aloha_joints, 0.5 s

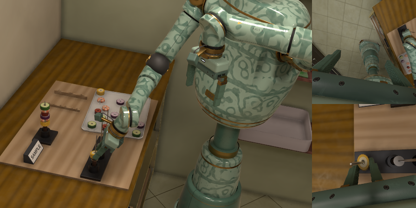R joints 32 6 -49 60 22 -85 -74, 515 -158 106, 41 -29 -86, -59 -81 0, 25. L joints 128 43 -112 104 151 -107 90, 408 211 561, 0 0 -100, 0 -100 0, 110. Torso joints 601. Base. Camera 1271 1033 1254, -54 -64 -54, -80 58 12
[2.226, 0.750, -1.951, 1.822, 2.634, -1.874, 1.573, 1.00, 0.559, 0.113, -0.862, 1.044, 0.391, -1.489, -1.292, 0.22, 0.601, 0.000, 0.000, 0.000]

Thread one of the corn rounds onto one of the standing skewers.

[2.224, 0.746, -1.951, 1.813, 2.636, -1.876, 1.569, 1.00, 0.572, 0.096, -0.880, 0.958, 0.384, -1.415, -1.308, 0.16, 0.600, 0.000, 0.000, 0.000]
